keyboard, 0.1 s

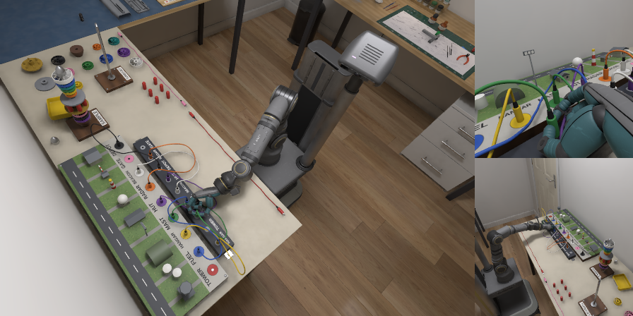R -13 945 362, -21 56 -80, -98 -7 21, 1, tips 16 29 90, 16 49 92, 5 38 53. Base. Camera 987, 11 84 53, 99 -13 0

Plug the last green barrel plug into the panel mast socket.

> x1 thumb 0 -5 2 index -1 5 2 middle 0 0 3
